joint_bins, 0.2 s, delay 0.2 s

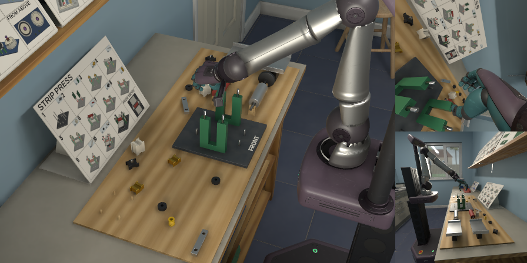R joints 8 7 13 122 -72 33 53, 489 -73 219, 0 -54 -84, 100 -3 2, 48, tips 15 17 125, 21 80 125, 4 79 125, -12 80 122, -27 80 109. Torso joints 654. Base. Camera 15 1202 1237, 28 -70 -66, -93 -38 0

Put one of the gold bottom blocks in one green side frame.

117 144 133 113 135 134 144 100 128 131 128 128 126 128 128 126 128 128 128 128 128 128 128 128 128 128 128
